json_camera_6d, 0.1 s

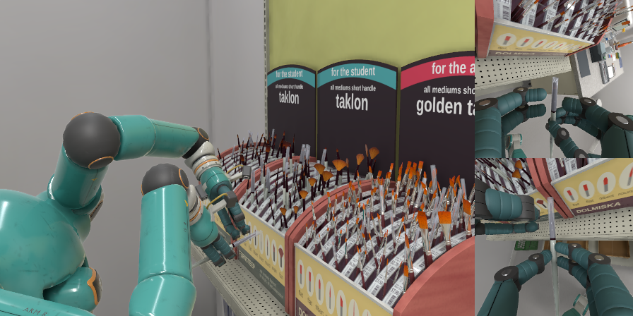R -31 175 1001, 36 56 75, 45 60 -66, 3, tips 0 -10 145, 12 9 146, -12 10 146. L 11 144 1028, 46 75 -47, -3 -52 -86, 19, tips 0 19 129, 12 -17 130, -12 -17 130. Camera 520, -2 -99 -15
{"right": {"position": [-0.031, 0.175, 1.001], "rotation": [0.821, -0.570, 0.036, 0.446, 0.602, -0.662], "gripper": 0.003, "thumb": [0.000, -0.010, 0.145], "index": [0.012, 0.009, 0.146], "middle": [-0.012, 0.010, 0.146]}, "left": {"position": [0.011, 0.144, 1.028], "rotation": [0.885, -0.411, 0.218, -0.029, -0.516, -0.856], "gripper": 0.019, "thumb": [0.000, 0.019, 0.129], "index": [0.012, -0.017, 0.130], "middle": [-0.012, -0.017, 0.130]}}

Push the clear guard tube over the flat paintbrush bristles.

{"right": {"position": [-0.031, 0.175, 1.002], "rotation": [0.820, -0.570, 0.048, 0.453, 0.596, -0.664], "gripper": 0.000, "thumb": [0.000, 0.004, 0.137], "index": [0.012, -0.003, 0.140], "middle": [-0.012, -0.004, 0.140]}, "left": {"position": [0.010, 0.130, 1.038], "rotation": [0.886, -0.409, 0.218, -0.028, -0.516, -0.856], "gripper": 0.019, "thumb": [0.000, 0.019, 0.129], "index": [0.012, -0.017, 0.130], "middle": [-0.012, -0.017, 0.130]}}
